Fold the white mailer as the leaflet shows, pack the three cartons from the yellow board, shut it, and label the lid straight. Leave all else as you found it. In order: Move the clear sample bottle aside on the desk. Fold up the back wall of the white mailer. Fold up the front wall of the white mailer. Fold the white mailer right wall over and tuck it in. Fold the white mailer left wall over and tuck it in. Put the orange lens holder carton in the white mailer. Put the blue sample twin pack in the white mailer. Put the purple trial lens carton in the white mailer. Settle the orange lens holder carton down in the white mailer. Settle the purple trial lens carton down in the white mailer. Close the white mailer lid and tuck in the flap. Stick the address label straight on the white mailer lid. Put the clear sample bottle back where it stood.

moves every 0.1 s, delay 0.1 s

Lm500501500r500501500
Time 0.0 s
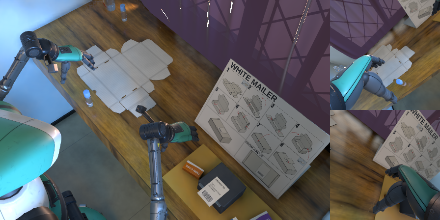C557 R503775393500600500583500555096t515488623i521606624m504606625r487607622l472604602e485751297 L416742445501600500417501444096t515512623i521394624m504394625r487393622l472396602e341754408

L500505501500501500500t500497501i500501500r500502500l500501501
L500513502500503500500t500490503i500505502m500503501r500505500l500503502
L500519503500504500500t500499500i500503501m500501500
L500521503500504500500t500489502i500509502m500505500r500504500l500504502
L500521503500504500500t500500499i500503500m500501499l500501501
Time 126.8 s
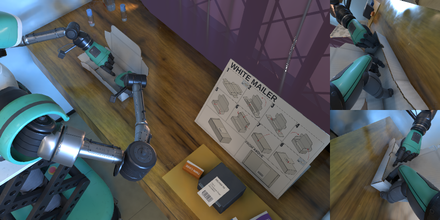C557 R454795460512599509435501576007t510529625i517552623m506549568r490543553l478541551e473737357 L431794494526594522429503571045t512493624i515409625m506456574r490460566l479461559e322757491

Lt506507500
Li505499501
hold
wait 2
R502517496496500506500
R502517496495500508500 Lt505507501
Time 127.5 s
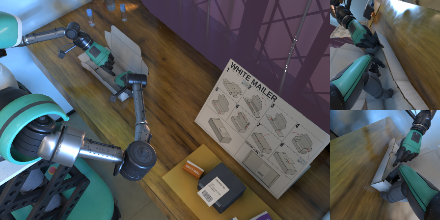C557 R453795460511599509435501576007t510529625i517553623m506548568r490543553l478541551e473737357 L431794494526594522430503571045t512494623i515410625m506456574r490460566l479461559e322757491

R502518496494501509500
R502519496493501509500 Li504498500
R502520495493500508500m500498499e499503505
R502521495494500508500 Lt506508500
R502521495495501508500
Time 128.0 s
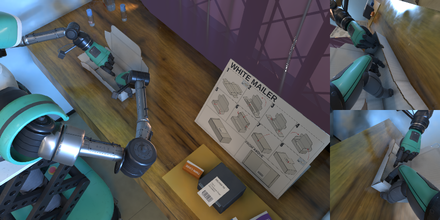C557 R453795460505600503434501575008t509528625i517554623m506547568r490543552l478541551e474737360 L431794493526594522429503571045t511493624i515410625m506456574r490460566l479461559e322757491

Rm500499498 Lt506509499
hold
R503502502500500500500 L503502502500500500500t506510499
Rm500499499
R502503502500500503500 L502503502
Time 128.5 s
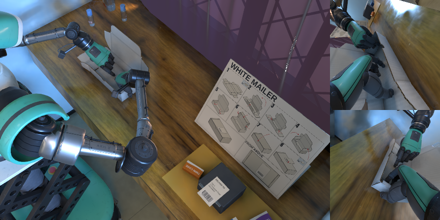C557 R453795460507600502434503575008t511528625i516555624m506547567r490543554l478541552e474737360 L431793494526594522429503571048t514496624i518409625m506456574r490460566l479461559e322757491

Ri500499500m500498499r500499503 Li502500500
Rt503512497 Li499500500
L499503501499500501500t502506499
L501488501498500504500i498501500
L502466502495500507500t502507499i498500500
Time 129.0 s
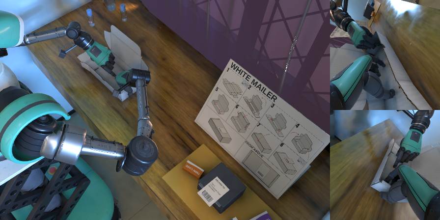C557 R453794460505600502434502575008t511527625i516555624m506547567r490543555l478541552e474737360 L431793494525594522429503571048t516496624i518408625m506456574r490460566l479461559e322757491

Rt503512497 L502456504493498508500i498500500
Rm500499498 L499460505492496508500t498499501i498500500
L495474507490492507500t498499501i499498500
L491487509489488506500t498496501i499500500
L488495511488486506500t499502501i499495500
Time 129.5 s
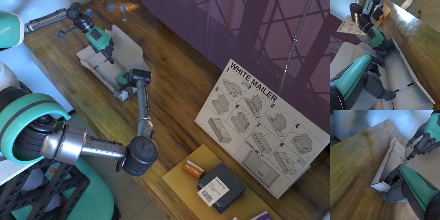C557 R453795460504600502434501575007t511528625i517554624m506546566r490543555l478541552e474737360 L430775496512599509424503565054t515501624i515407625m506456574r490460566l479461559e329752496

L487497512488485506500t500499500i500499500
L487497512488485506500t500505500i500494500
L487497512489485506500
Rt501512497 L487496512489485506500
L486496512489486506500
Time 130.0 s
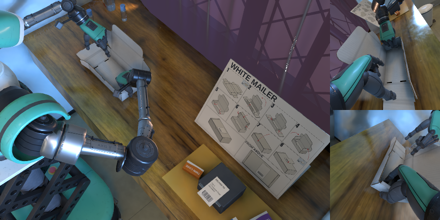C557 R453795460504600502434501575007t511528625i517554624m506546566r490543555l478541552e474737360 L423773501501600491409505541061t515505624i515401625m506456574r490460566l479461559e325751497

L487497512488486505500
L488498512488485505500t500501500
L489499511489485504500
L490500509489485503500t500501500i500499500
L492500509489485501500t500502500i500497500
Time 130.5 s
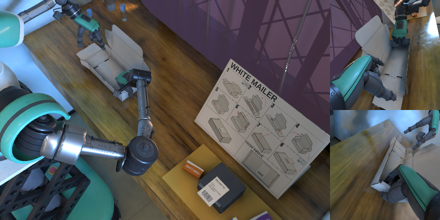C557 R453795460504600502434501575007t511528625i517554624m506546566r490543555l478541552e474737360 L416771506499595470401503515062t515506624i515401625m506456574r490460566l479461559e320750497

L493501508489485500500t500501500i500499500
L494502507489485499500t500504499i500497499
L495503507489485498500t500501500i500498500
L497504506489484497500t500504499i500495499
L498504505489484497500
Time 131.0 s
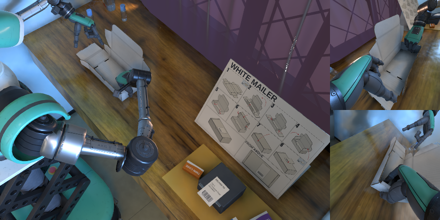C557 R453795460504600502434501575007t511528625i517554624m506546566r490543555l478541552e474737360 L413771510511587452401505487067t515510624i515398625m506456574r490460566l479461559e313751494

L498505505490484497500
L498505505490484496500
L497505504489484496500
L497505503489484496500
L498505504490484496500
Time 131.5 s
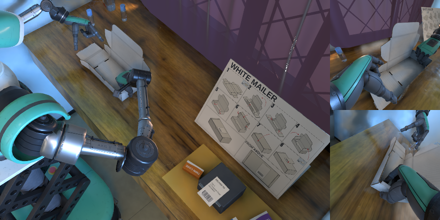C557 R453795460504600502434501575007t511528625i517554624m506546566r490543555l478541552e474737360 L413773512531575442409505458071t515512623i515396624m506456574r490460566l479461559e306755488

L498505504490484496500
L498505504489484497500
L497505503489484497500
L498503502493489497500
L499502501497495499500
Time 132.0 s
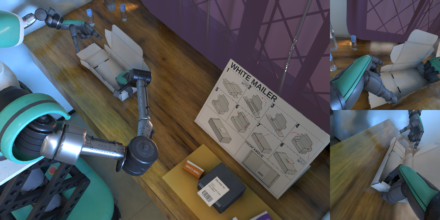C557 R453795460504600502434501575007t511528625i517554624m506546566r490543555l478541552e474737360 L412775514552562441425500434071t515512623i515396624m506456574r490460566l479461559e300758480

R500503500
hold
hold
Lt500502500i501496499m500500502
Lt501508496i502489495m499496514r499501506l500500502
Lt500516492i504482490m498467537r498487534l500498521
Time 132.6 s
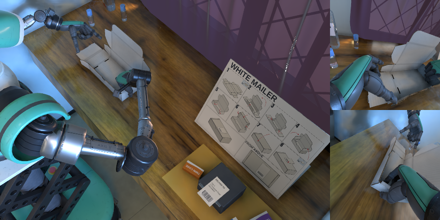C557 R453795460504600502434501575007t511528625i517554624m506546566r490543555l478541552e474737360 L412775514554561442427500432073t515513623i515394623m506456576r490460566l479461559e299759479

Lt501520486i505477484m498435536r494448548l496473543
Lt500517487i504487489m499422518r497414531l490433536
Lt500510491i502492492m500446499r500427508l491421507
Lt497504496r502461492l493443485
Lm500490495r501484492l500477484
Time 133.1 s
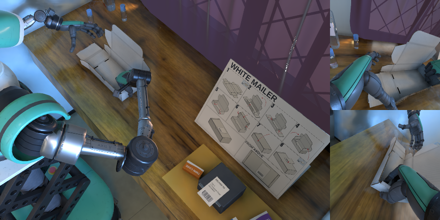C557 R453795460504600502434501575007t511528625i517554624m506546566r490543555l478541552e474737360 L412775514554561442427500432096t515536607i521372608m504377611r487379610l470391598e299759479

Ri500499499 Lt499500499l500491491
R500503500501501500500t501517495i501494497m500498499 Ll501495494
R500502500503501499500t502521494i502491496m500499498 Lt502500500l500496496
R500501500504500498500t502522494r500500501
R500500500504500498500t501517495 L501500500t501500500
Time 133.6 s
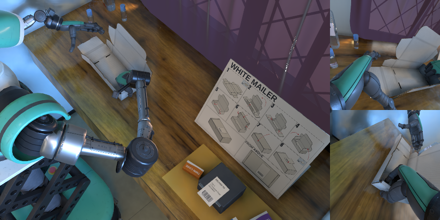C557 R453795460506600504435500576002t512531624i517550622m506545565r490543556l478541552e474737359 L412775514554561442427500432096t514536607i521370607m504370608r487369605l470376585e299759479

R500499500504500497500t500507498i500498499 L505505495
R500499500504501497500t499500500i499500500m500500501 L511513489
R501499500505501497500t500499500i500501500 L516518484
R500498500505501497500i500500501 L517518483
R500498501505500496500i500501500 L517518483
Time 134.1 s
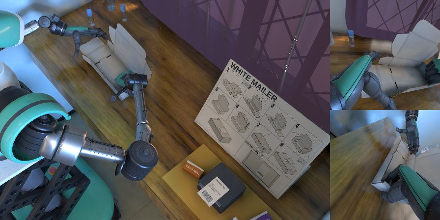C557 R454795461511599511436499576006t512528625i517552622m506546566r490543556l478541552e474737356 L417781509554561441426499432096t515536606i521370607m504370608r487369605l469375583e301761477

R500498500504500496500 L516518484
R500498501504500497500t499499498i499507500m500499500r500500501l500500501 L516519483m501501502
R500498501504501497500t500500498i498513502m500500502r500499502l500500503 L516519483m501502502
R500499501504501498500t501502498i498517503m500497506r500498506l500499503 L512513487
R500499500502500499500t501505498i498516502m500499506r500499504l500500503 L505507493500501500500m501503502
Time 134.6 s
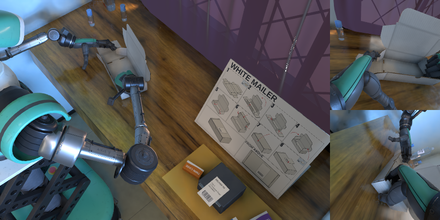C557 R454794461517597518436497577018t514521625i516561623m506546567r490542557l478541554e474736354 L425790501554561442427500432096t515536606i521370607m504367607r487369605l469375583e306765474

Rt501506499i499507502m500499505l501498503 Lm501504502
Rt501507499i500499501m500500506r500500502l501498503 L500502500t500499501i499501502r500502501l500501501
Rt500507499i500496500m500499506l501499503 Lt500494506i499507506m500502501r500507506l502505506
Rt500508499m500499506r500500502 L500501500t500488510i498512510r500512510l502509510
Rt499504499m500499503r500499504l500500502 Lt500489509i498514511r500512509l502508509
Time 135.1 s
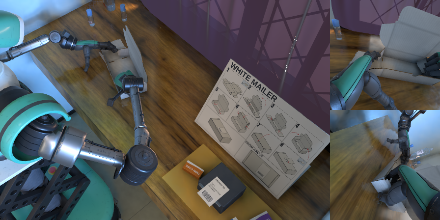C557 R454794461518597519436497577019t516523624i515570626m506544576r490541563l479539558e473736353 L426790500554561442427501432096t515533610i523371609m504370608r487373608l470378587e307766473

Rt500506499i501493499m500500498r500499503l500500501 Lt500491506i497515510r500513509l501510509
Rt500512498i502487497m500499497r500500499l500500498 Lt500495503i497517510r500512508l501511509
Rt501518496i503482495r500500497l501500497 Lt500496502i499508505r500510506l500510507
Rt500517496i501488496m500500497l501501497 Lt500497502i500506504r499507504l500504503
Rt500513497i500495499m500500497r500500497l501501497 Lt500496502r499506502l500503502
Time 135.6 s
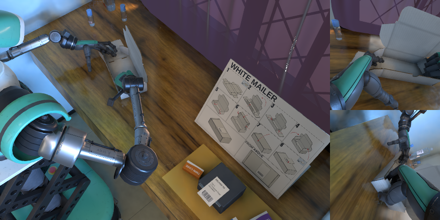C557 R454794461518597518436497577012t516524624i517560624m506543574r491540563l479539557e473736353 L426790500554561442426501432096t515521618i521391623m504370608r489388619l472393600e307766473

Rt500509498i500499500m500500497 Lt500495503
Rt500506499i500502501m500500497r500500497l500500498 Lt500497502i500501501m500501501r498499499l499497498
Rt499504500i499503501m500500497r499500497l500500498 Lt500499499i500503501m500505504r498501500l499499499
Rt499503500i499503501m500500497r499501498l500501498 Lt500491501i500507502m500508505r498503501l499501501
Rt499502500i499503501m500500497r499502500l500501500 Lt500485503i500509503m500509506l500503502
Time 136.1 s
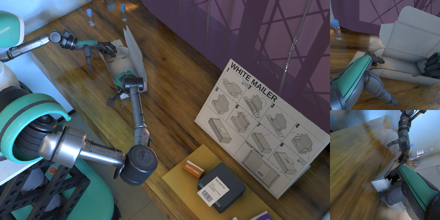C557 R454793461518597518436497577015t516524624i515563625m506545571r490540559l479540554e473736353 L426790500554561442426501432096t515516621i521395624m504373611r489388619l472392599e307766473

Rm500499498r500501502l500500502
Rt499502499i500502500m500499499r500500503
Ri500501500m500499501l501499502 Lt500496500
Rt499502500r500500502l501499502 Lt500498500m500501500
Rt499502500m500499502r500500502 Lt500498500
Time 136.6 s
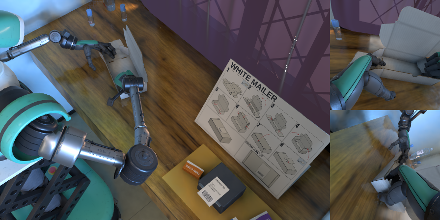C557 R454793461518597518436497577017t516523624i515566625m507544569r490541561l479540556e473736353 L426790500554561442426501432093t515500624i521403627m504380615r489389619l473393601e307766473

Rl500499502 Lt500516497i500492498m500502503r498506502l499503502
Rm500499502r500500502 Lt500513499i500490497m500511509r498504502l499502501
Rl500500501 Lt500511499r498505502
Lm500510506l499501501
Rm500500501 Lr497505502l499502502
Rt499501500
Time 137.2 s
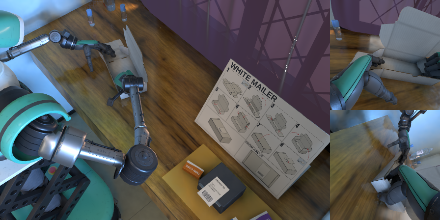C557 R454793461518597518436497577017t516523625i515566625m507543571r490541564l479539558e473736353 L426790500554561442426501432096t515513623i521394624m504391624r489390620l472394601e307766473

Lr497506502l499501501
Rm500500501 Lr497506502
L499502500r497507502
L498502500
Lr497507502
Ll499500500
L499502500r496506502
hold
L498502500l499499499
L498502500
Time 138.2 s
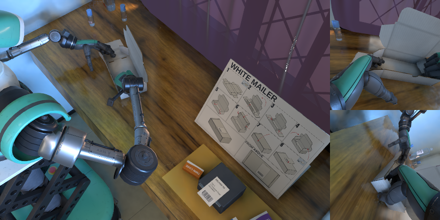C557 R454793461518597518436497577017t516522625i515566625m507544572r490541564l479539558e473736353 L426789501554561442426502433096t515513623i521393624m504393625r488393621l472396602e307766473

Ll499499499
Lr496504501l499497498
L498502501l500498499
hold
Ll500497498
L498501501r497503501
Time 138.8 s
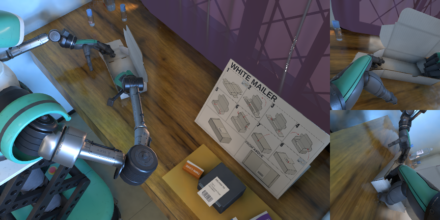C557 R454793461518597519436497577017t516522625i515566625m507544572r490541564l479539558e473736353 L425789501554561442426501433096t515513623i521393624m504393625r487394622l472396602e306766473

Ll500499499
Lr497502501
hold
Lr497501500
L498501501
hold
Lr497501500
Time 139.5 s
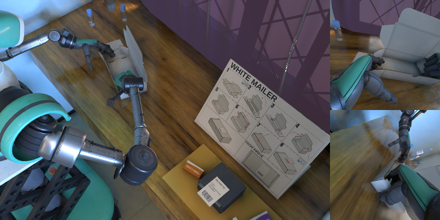C557 R454793461518597519436497577017t516522625i515566625m507544572r490541564l479539558e473736353 L425789501554561442426501433096t515513623i521393624m504393625r487394622l473398603e306766473

L499501501r497500500
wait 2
L500501502
R501501500500501500500 Lr498499500
R501501501500506500500
R502501501500513500500
R503501501500516500500 Lr498498500
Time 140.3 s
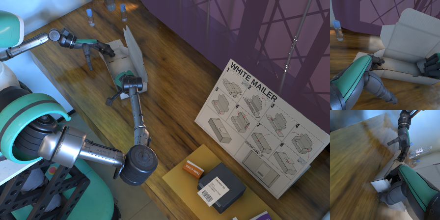C557 R454793461519597517441497580017t516522625i515566625m507544572r490541564l479539558e473736353 L425789501554561442426501433096t515513623i521393624m504393625r487394622l473398603e306766474

R504500500500516500500 Lr498498500
R504500500501516500500t500503500i500499500 Lr498498499
R504501500501516500500
R502501500500510500500
Rt500502499 L499501501r498499500
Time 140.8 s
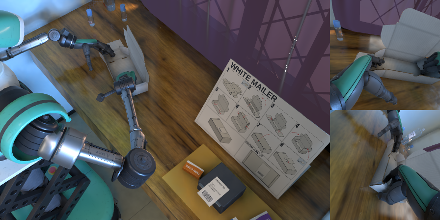C557 R456793461523597512466497594016t515524625i515566626m507544572r490541564l479539558e472739351 L425789501554561442426501433096t515513623i521393624m504393625r487392621l473398603e306766474

hold
hold
R501500499t501506499i501495499 L500503500r498500500
R502500498t502519495i503482494m500499499r500500499 L500504500
R502500497500499500500t504534488i506468486m500500497r500500497l500501498 L500504500
R502499497t506544479i508463479l501501497 Ll499498499
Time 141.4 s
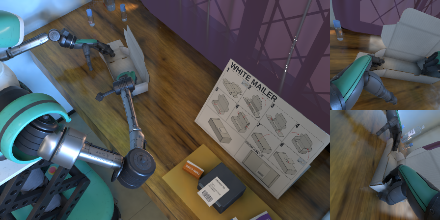C557 R456793461523597511467497594012t515525624i516562625m507544573r490541564l479539558e472739351 L425790501554561442426501433096t515513623i521393624m504393625r488391621l473398603e306766473

R502498498500499500500t506543479i507468481r500500497 Ll498497499
R502498498t506545476i504479487m500500497r500501497l501501498
R502497498502499501500i504480488m500500497l500500498 Lr495500501l498497498
R502497498502498501500m500500497r500501497l500500498 Ll498497498
R501497499t506541477i504477486m500500497l500500498
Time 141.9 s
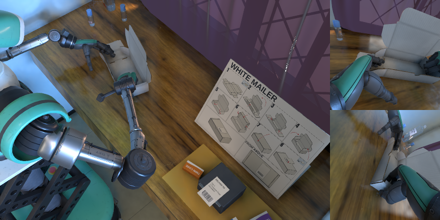C557 R457794460524597510465499594002t515532623i518549621m506549571r490542559l479541554e472739351 L425790501554561442426501433096t515513623i521393624m504393625r489392621l473396602e306766473

R501497499i505476485r500501497l500501498 Lr494501500l498498499
R501497498502499501500 Ll498497499
R502497498
Lr493501500l499501501
hold
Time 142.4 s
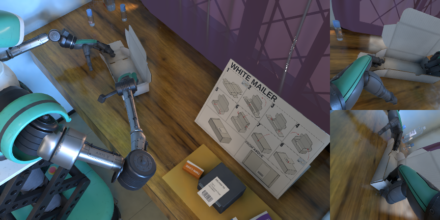C557 R458793459523597511464499593003t515533623i517550622m506551571r490543556l478542552e472738350 L425790501554561442426501433096t515513623i521393624m504393625r489392621l471392600e306766473

R501498500501499500500
Ll500501501
Ll500502501
R500499500t506536481i504479487l500500499
R500502500t505530487i503485493 Lr493500501l500502501
R501505500t504523491i501492496 Ll501502501
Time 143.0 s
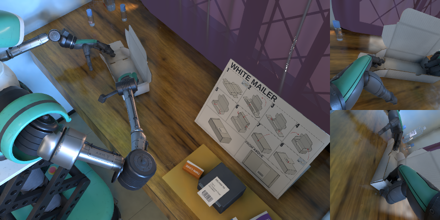C557 R458793459524597510463499593003t515533623i518550622m506551571r490543556l478542551e472738350 L425790501554561442426502433096t515513623i521393624m504393625r488392621l471394601e306766473

R501507500t504519493i500496498
R501508500t504516495i500499500m500498498 Ll501500500
R502511500t504514496i500500501 Lr494501500l500499500
R502513500t503513496i499501501
R501513500t503512497i500501500
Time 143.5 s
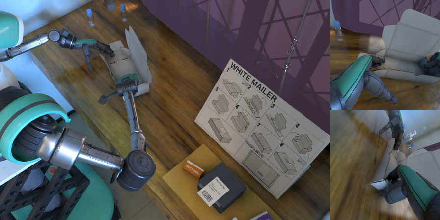C557 R458794459524596511463498593005t516532623i517552623m506552568r490543556l478542551e472738350 L425789501554561442426502433096t515513623i521393624m504393625r487391621l472395602e306766473

Rt500510497i500497498 Lr494502500
Rt500510498
R501511499t500510498i500497499
Rt500510498i500499500 Lr494503501
hold
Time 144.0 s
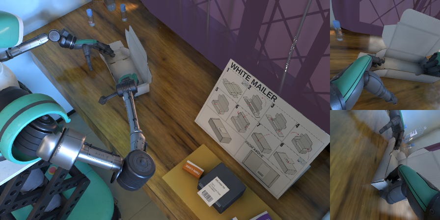C557 R459795459525596511463498593006t515530624i517552622m506551568r490544554l478542550e472738350 L425790501554561442426502433096t515513623i521393624m504393625r487391621l472395602e306766473

Rt501510498
hold
hold
L499499503t501503498i500497498m500497498r494500499l500497498
L498493505t501502499i500498499m500499500r494502501l500499499
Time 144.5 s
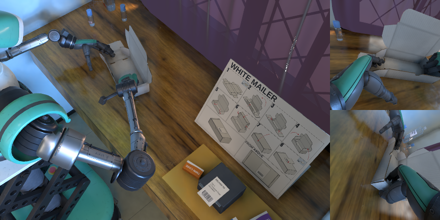C557 R458795459524596512463498593006t515530624i517552623m506551568r490544554l478542550e472738350 L425789501554561442426502433096t515513623i521393624m504393625r487391621l472395602e306766473

Rt501509497 L494485511498502502500t500505497i500494497m500495498r495497498l500495497
L489478519498505501500t500503499i500496498m500499500r497498499l500499499
Rm500498500 L488477523499506500500t500505496i500489494m500494496r503494497l501495497
L492481522499506500500t500503498i500494496m500498498r502497499l501499499
L500488517499506500500t500504497i500493495m500495497r502495497l501495496
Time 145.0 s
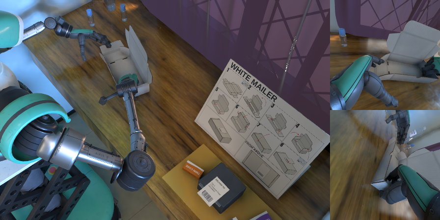C557 R459795459524596512463498593006t515530624i517552622m506550568r490544555l478542550e472738349 L420781508550560438422500438096t515518619i521390623m504388622r484388619l471391599e306762479

L507494513499506500500t500504498i501492495m500498499r502497498l501498499
L513499509500505500500t500504498i500492494m500494496r502496497l500494495
L516501507500505501500t499505498i500496497m500497498r502497498l500497498
L516501506500505501500t499505497i500497497m500495496r501494496l500494495
L516501507500504500500t499504497m500498498r501497498l500498498
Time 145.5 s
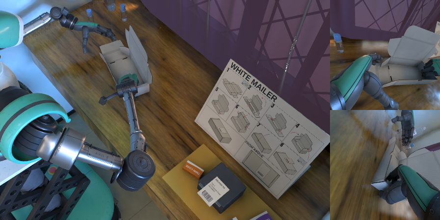C557 R459795459524596512463497593006t515530624i517552622m506550568r490543555l478542550e472738349 L424778514543560432416499446096t515525616i521382617m504382618r487382615l471385594e314760485

L516502507499504500500t500505496i500495496m500495496r501494495l500496495
L516502507499505500500i500497498m500497498r500497498l500498498
L516501507500505500500t501505496i500494496m500494496r500494495l498494494
L516502506500504500500i500497498m500497498r500497498l499496496
L516503505500504500500t500505495i500494494m500493494r500494494l498494493
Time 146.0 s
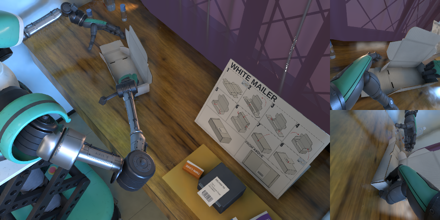C557 R459795459524596512463497593006t515530624i517552622m506550568r490543555l478542550e472738349 L432779517537559428412499453096t515532611i521376612m504375613r487374609l471380590e326759489

L515504503500504501500t500504496l499495494
L514506498l499496495
L512510492500501500500i500498499
L511513486500501500500
L510514484
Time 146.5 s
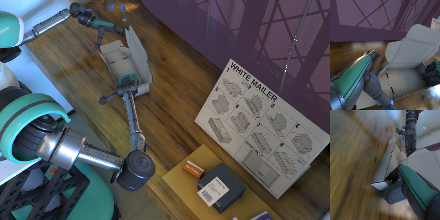C557 R459795459524596512463497593006t515530624i517552622m506550568r490543555l478542550e472738349 L439782515533559426409498458096t515536606i521370607m504370608r487370604l469375583e334758490

L509515483
L509516482
L507512487
Ri500501500m500498499 L504507493
Lt497499500
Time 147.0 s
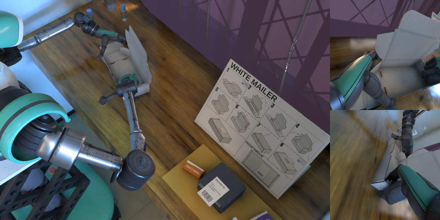C557 R458795459524596512463498593007t515529624i517551622m506550568r490544555l478542550e472738350 L442788508532559426409498458096t518537606i521370607m504370608r487370604l469375583e335761487

Lt495499500
Lt495499501i500502501m500501501l500501501
R501508498t502516496i501495498 Lt496493507i500507506m500506506r500506505l502505506
R501507498t501518495i501493497 L502504499t497487510i500513510m500512510r500511510l502509510
R501506498t502520495i502491497 Lt497487510i500512510m500513510r500511509l502509509
R501504498t502520494i501493497 L501503499t496488509i500513509m500513509r500512509l501510509
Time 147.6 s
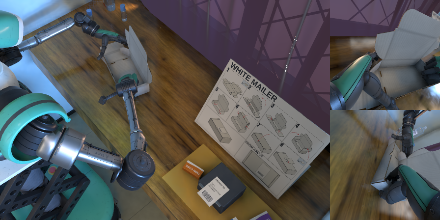C557 R458795459525596511463499593005t515530624i517550621m506550568r490544555l478542550e472738350 L442788508532559426409497459096t519535609i521376612m504375614r487374609l471379589e336761487

R501503499 L501503499t496489508i500512508m500513508r500513508l501511509
R501501499m500498499 L501503500t495490505i500507504m500506503l500509507
Lt495500500i500501500m500505503r500505503l500505504
Lt495499499i500507502m500501499r500505502l500504503
Lt495493503i500510503m500503500
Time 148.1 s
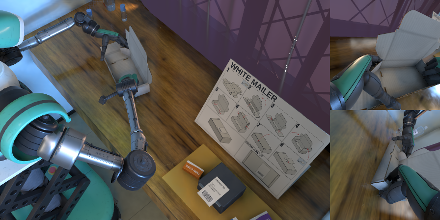C557 R459795459524596510463499593005t515530624i517550622m506551568r490544555l478542550e472738350 L443787508532559426409497458096t521526616i521388621m504389623r487391620l472394601e336761487

L499503500t495485506i500512504m500504500
Lm500505501
R501501500 Lt494488504i500513505m500508502r500504500l500503502
Li499514505m500509502
Lt496490502i499518505m500511502r500506500l500504502
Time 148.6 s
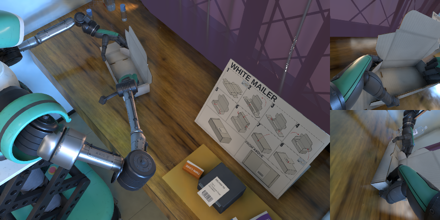C557 R459795459524596510463499593005t515530624i517550622m506551568r490544555l478542550e472738350 L443787508533559426409498458096t520517620i521392623m504392624r487395622l472397603e335761487

Li499519505m500510502
hold
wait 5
R501504500t502519494i501495498
R501507500t503517495i501496499
R501509500t502516495i500497499 Lt495491502
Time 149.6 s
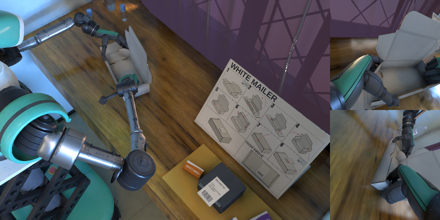C557 R459795459524596511463499593005t515530624i517550622m506551568r490544555l478542550e472738350 L442787508534559427410498457096t520517620i521392623m504394625r487401622l472401605e335761486

R501511500
Rt502516495i500498499
R501511499t501515496
Lt495492502i500517505
Rm500498499
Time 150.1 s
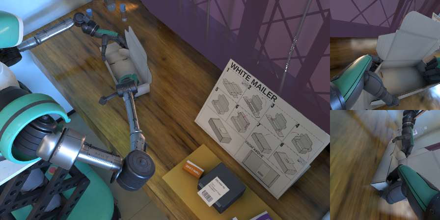C557 R459795459525596511463498593005t515529624i517549622m506550567r490544554l478542550e472738350 L442787508534559427410498457096t520517620i521392623m504394625r487401622l472401605e335761486

Rt501514496i500499499 Lt495493501
R501511499499500503500t501512497i500501500 Lt495494501i500515505
R501512499498500504500t501511497e501499502 Lt495495500i500514504m501507501
R501512499498500505500i500502501 Lm501506501
R501512499498500505500t501510498 Lt495494501i500515504
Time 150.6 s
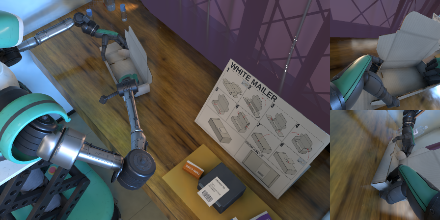C557 R459795459523597510463499593006t515529624i517550621m506550567r490543554l478542550e472738350 L443787508534559427410499457096t520519619i521392623m504396625r487401622l472401605e335761486

R501513499498500505500m500498499 Lt496491502i500516504m501506501
R501513499498500506500 Lt496490503
R501513499497500506500t502510498i499503501
R501514499497500505500
hold
